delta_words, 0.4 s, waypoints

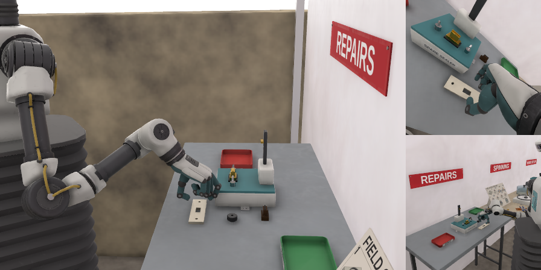R -21 554 1124, 1 100 0, 100 -1 -8, 30, tips 16 16 110, 16 79 112, 6 44 74, -10 40 66, -21 39 59. Base. Camera 591, -1 31 95, 100 2 0

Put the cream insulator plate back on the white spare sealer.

R down 3 tipaway 0 open 1t500499499i500501499m500500500r501500500l500500500 B500500500
